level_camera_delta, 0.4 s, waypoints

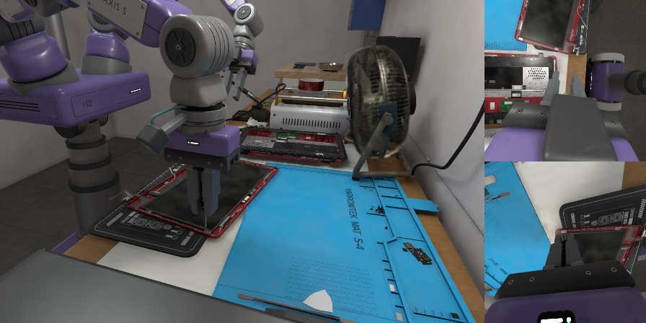R -53 239 376, 0 100 0, -94 0 33, 10. L -30 152 788, -21 82 -53, -93 0 37, 24. Camera 298, 1 41 91, 100 -2 0

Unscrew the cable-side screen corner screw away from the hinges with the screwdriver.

R499500500500607500490 L500501500500500500500
